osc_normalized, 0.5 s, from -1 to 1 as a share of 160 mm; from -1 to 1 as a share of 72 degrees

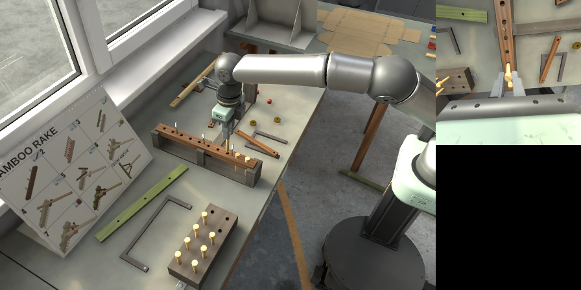R 279 -599 175, 0 0 -100, -100 0 0, 14. Camera 932 -272 878, -61 -34 -72, -48 88 0

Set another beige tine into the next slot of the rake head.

[0.004, 0.007, -0.338, 0.000, 0.000, 0.000, 1.00]
